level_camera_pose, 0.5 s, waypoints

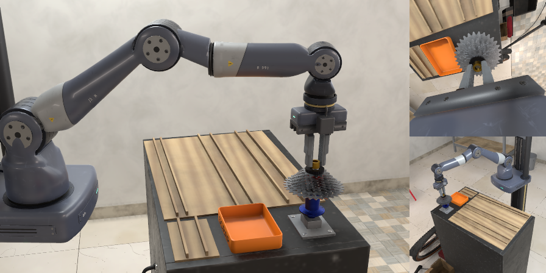R 239 453 1020, 0 100 0, 98 0 21, 20. Base. Camera 624, -1 36 93, 100 1 0
R560613505500600500598500521020 B500500500

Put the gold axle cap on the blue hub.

R560615505500600500598501521010
